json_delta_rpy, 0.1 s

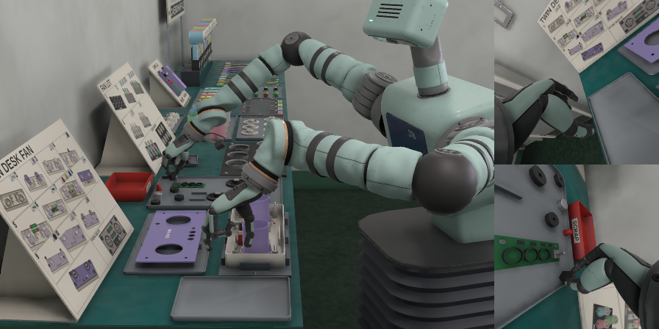R 577 -546 31, 11 -39 -91, 96 28 0, 5, tips 13 26 104, 13 50 106, 5 37 57. L 569 218 132, 0 0 -100, -100 0 0, 36, tips 13 -6 104, 13 -73 105, 5 -36 62. Base. Camera 781 1331 618, -21 -93 -29, -98 22 -1

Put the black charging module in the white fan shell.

{"right": {"position": {"x": -0.1, "y": 0.8, "z": 8.2}, "grip": 0.00, "middle": {"middle_x": 0.0, "middle_y": 0.1, "middle_z": -1.2}}}
